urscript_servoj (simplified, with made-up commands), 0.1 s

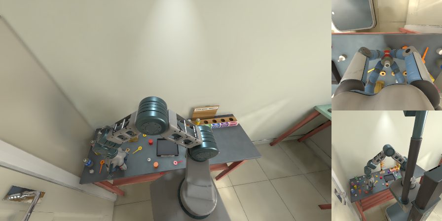R joints 21 -99 40 96 0 44 38, 309 350 61, 0 0 -100, 78 63 0, 28, tips 0 -21 158, 23 0 157, 0 25 157, -23 0 158. Torso joints 576. Base. Camera 17 145 787, 66 -16 -73, -23 -97 0
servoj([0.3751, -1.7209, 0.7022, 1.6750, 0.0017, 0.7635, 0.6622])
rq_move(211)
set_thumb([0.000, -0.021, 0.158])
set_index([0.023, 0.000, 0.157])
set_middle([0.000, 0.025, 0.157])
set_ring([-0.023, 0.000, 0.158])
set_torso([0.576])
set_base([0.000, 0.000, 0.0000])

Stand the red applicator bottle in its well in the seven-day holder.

rq_move(236)
set_thumb([0.000, -0.012, 0.153])
set_index([0.010, 0.000, 0.151])
set_middle([0.000, 0.012, 0.151])
set_ring([-0.010, 0.000, 0.151])
set_base([0.000, 0.000, 0.0001])
